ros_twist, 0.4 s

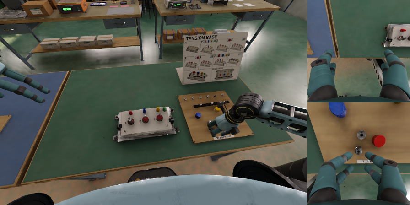R 283 -342 45, -1 0 -100, 1 -100 0, 27, tips 19 -22 131, 19 22 132, -19 22 131, -19 -21 131. L 378 361 311, 0 0 -100, 0 -100 0, 112, tips 19 66 131, 19 -66 131, -19 -66 131, -19 66 131. Base. Camera 124 -10 568, 57 -8 -81, -13 -99 0

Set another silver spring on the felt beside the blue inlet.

right_twist: {linear: {x: 0.004, y: 0.003, z: -0.046}, angular: {x: 0.00, y: -0.02, z: 0.00}}
right_gripper: {position: 0.027}
right_thumb: {thumb_x: 0.000, thumb_y: 0.000, thumb_z: 0.000}
right_index: {index_x: 0.000, index_y: 0.000, index_z: 0.000}
right_middle: {middle_x: 0.000, middle_y: 0.000, middle_z: 0.000}
right_ring: {ring_x: 0.000, ring_y: 0.000, ring_z: 0.000}
left_twist: {linear: {x: 0.000, y: 0.000, z: 0.000}, angular: {x: 0.00, y: 0.00, z: 0.00}}
left_gripper: {position: 0.112}
left_thumb: {thumb_x: 0.000, thumb_y: 0.000, thumb_z: 0.000}
left_index: {index_x: 0.000, index_y: 0.000, index_z: 0.000}
left_middle: {middle_x: 0.000, middle_y: 0.000, middle_z: 0.000}
left_ring: {ring_x: 0.000, ring_y: 0.000, ring_z: 0.000}
cmd_vel: {linear: {x: 0.000, y: 0.000}, angular: {z: 0.000}}
